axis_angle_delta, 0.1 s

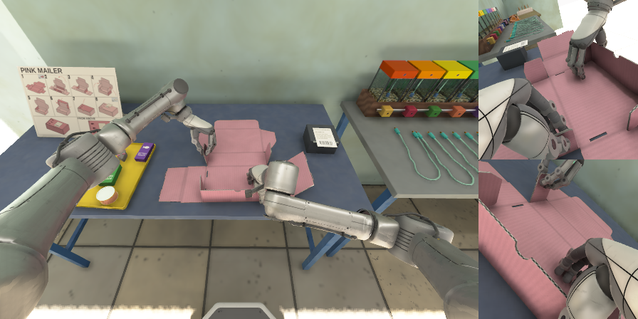R 530 -62 19, -3 -1 -100, 96 29 -3, 70, tips 12 8 134, 25 97 135, 6 93 135, -11 90 131. L 681 134 65, -32 -1 -95, -2 100 0, 0, tips 17 -42 134, 25 -56 134, 6 -57 135, -11 -57 132. Base. Head 0 48. Camera 133 0 630, 67 0 -74, 0 -100 0

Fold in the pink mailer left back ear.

right position: -0.2 -0.1 -0.9; rotation: -0.39 0.92 -0.01 2.2; gripper: 5.4; thumb: 0.0 0.4 0.0; index: 0.0 -0.3 0.1; middle: 0.0 -0.2 0.0; ring: 0.0 0.0 0.0
left position: -0.6 -0.1 0.1; rotation: 0.01 -1.00 -0.01 6.6; thumb: 0.1 -1.5 -0.6; index: -0.2 0.6 -0.2; middle: 0.0 0.5 -0.3; ring: 0.0 0.4 -0.2
base: 0.0 0.0 0.0
head: 0.2 0.0
